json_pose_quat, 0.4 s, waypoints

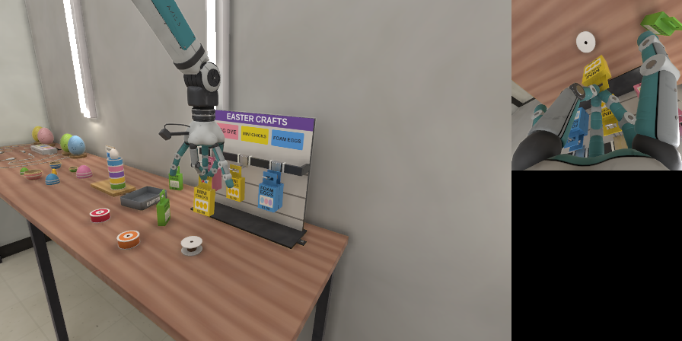R 584 68 208, 3 2 -100, 97 26 3, 0, tips 0 -6 146, 89 -29 145, 6 7 147, -6 6 148, -98 -32 141. Base. Camera 176 -453 422, 73 61 -29, 65 -76 4
{"arm": {"position": [0.584, 0.068, 0.208], "rotation": [0.006, 0.610, 0.793, 0.014], "gripper": 0.000, "thumb": [0.000, -0.006, 0.146], "index": [0.089, -0.029, 0.145], "middle": [0.006, 0.007, 0.147], "ring": [-0.006, 0.006, 0.148], "little": [-0.098, -0.032, 0.141]}, "base": [0.000, 0.000, 0.000]}

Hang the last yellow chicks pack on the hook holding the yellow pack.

{"arm": {"position": [0.652, 0.056, 0.229], "rotation": [0.010, 0.659, 0.752, 0.014], "thumb": [0.000, 0.005, 0.139], "middle": [-0.003, -0.004, 0.138], "ring": [0.004, -0.006, 0.139], "little": [-0.093, -0.030, 0.144]}}
